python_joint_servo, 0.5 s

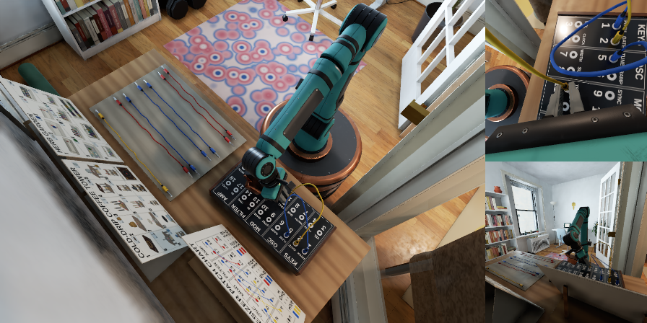R joints 2 0 114 33 79 63, 592 103 105, -14 53 -83, 97 26 0, 12. Base. Camera 1005 149 1113, -39 -23 -89, -60 79 6
arm.servo_j([0.027, -0.007, 1.996, 0.570, 1.373, 1.104])
arm.gripper.move(0.012)
base.move(0.000, 0.000, 0.000)

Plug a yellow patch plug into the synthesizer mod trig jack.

arm.servo_j([0.026, 0.010, 2.029, 0.571, 1.330, 1.080])
arm.gripper.move(0.000)
